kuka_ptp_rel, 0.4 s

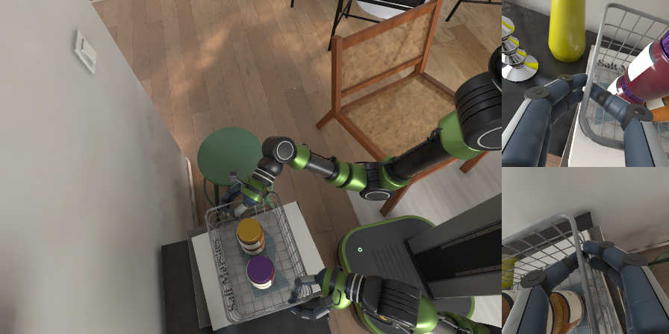R joints 19 12 113 63 -80 79, 674 -266 846, 79 11 -60, -9 -95 -29, 0, tips 0 -6 144, 12 6 146, -12 12 146. L joints -33 -5 134 1 -59 117, 544 18 848, 82 12 -56, 22 -97 11, 0, tips 0 9 144, 12 -4 146, -12 -7 146. Torso joints 416. Camera 592 14 1623, -2 -45 -89, -97 21 -8

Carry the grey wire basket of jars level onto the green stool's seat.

R: PTP_REL {A1 0.12, A2 2.26, A3 2.28, A4 -0.53, A5 -2.19, A6 4.03}
R: GRIP(0.5)
L: PTP_REL {A1 -0.03, A2 3.00, A3 2.53, A4 -0.09, A5 -5.54, A6 0.13}
